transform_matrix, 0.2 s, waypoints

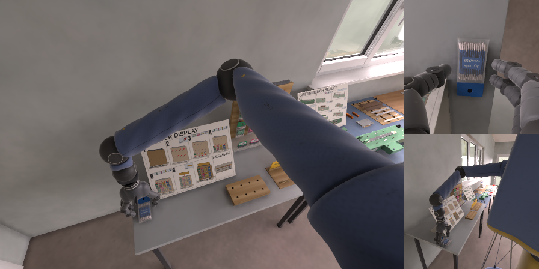R 500 226 811, -5 -2 -100, -23 97 0, 69, tips 0 -47 176, 15 44 178, -15 45 178. Base. Camera 139 -7 1602, 71 -6 -71, -8 -100 0
matrix: -0.973 -0.225 -0.051 0.500 -0.225 0.974 -0.016 0.226 0.053 -0.004 -0.999 0.811; gripper: 0.069; thumb: 0.000 -0.047 0.176; index: 0.015 0.044 0.178; middle: -0.015 0.045 0.178
base: 0.000 0.000 0.000

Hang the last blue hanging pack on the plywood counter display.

matrix: -0.973 -0.226 -0.051 0.499 -0.225 0.974 -0.008 0.225 0.051 0.004 -0.999 0.802; thumb: 0.000 -0.046 0.176; index: 0.015 0.045 0.178
